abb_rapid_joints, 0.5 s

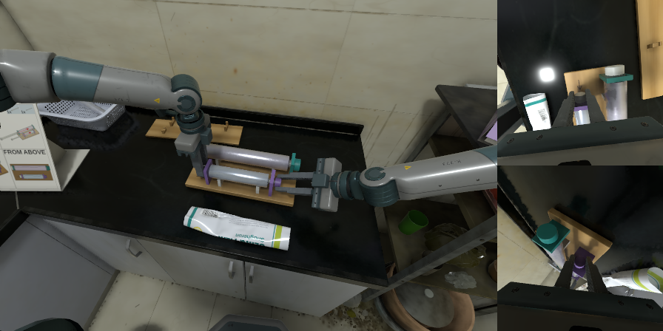R joints 94 45 -130 125 -12 -18 -120, 541 -50 829, 36 76 -54, -89 11 -44, 27. L joints 98 39 -112 109 -90 72 -28, 573 196 832, 0 0 -100, 99 -12 0, 26. Torso joints 643. Base. Head 6 49. Camera 134 8 1365, 66 7 -75, 10 -100 0
T_ROB_R: MoveAbsJ [93.6,44.8,-130.0,125.1,-12.3,-17.9,-119.8], vmax, fine, tool0;
T_ROB_R: g_MoveTo 26.7;
T_ROB_L: MoveAbsJ [98.0,38.8,-111.6,108.9,-89.8,72.1,-27.9], vmax, fine, tool0;
T_ROB_L: g_MoveTo 26.3;
Set_torso [642.7];
Set_base [0.0,0.0,0.0];
Set_head [5.7,48.5];

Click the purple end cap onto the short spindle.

T_ROB_R: MoveAbsJ [93.2,43.4,-129.5,124.8,-12.0,-18.8,-119.4], vmax, fine, tool0;
T_ROB_R: g_MoveTo 0.0;
T_ROB_L: MoveAbsJ [97.8,38.2,-111.4,108.9,-89.7,72.0,-27.3], vmax, fine, tool0;
T_ROB_L: g_MoveTo 0.3;
